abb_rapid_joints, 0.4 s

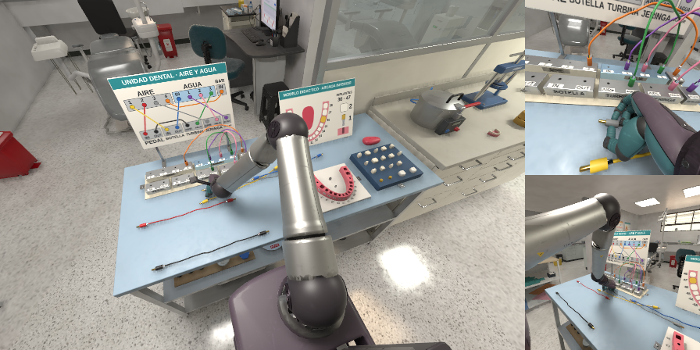R joints 12 67 35 98 33 -31 -18, 626 178 816, 15 43 -89, 94 -33 0, 4, tips 18 33 106, 18 59 108, 7 44 74, -10 40 66, -22 39 59. Torso joints 724. Base. Camera 15 128 1605, 60 -21 -77, -33 -94 0
MoveAbsJ [11.9,67.2,34.9,97.7,33.4,-31.4,-18.0], vmax, fine, tool0;
g_MoveTo 3.5;
Set_thumb [17.9,32.8,106.0];
Set_index [18.3,59.1,107.6];
Set_middle [6.6,43.5,73.6];
Set_ring [-9.9,40.3,65.8];
Set_little [-21.6,39.2,59.2];
Set_torso [724.0];
Set_base [0.0,0.0,0.0];

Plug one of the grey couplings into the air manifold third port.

MoveAbsJ [11.9,67.4,34.9,97.7,33.2,-31.4,-18.0], vmax, fine, tool0;
g_MoveTo 0.0;
Set_thumb [18.9,43.9,100.6];
Set_index [20.3,48.2,102.5];
Set_middle [6.6,43.6,68.8];
Set_ring [-9.8,40.3,61.0];
Set_little [-20.6,39.1,56.3];
Set_base [0.1,0.0,0.0];
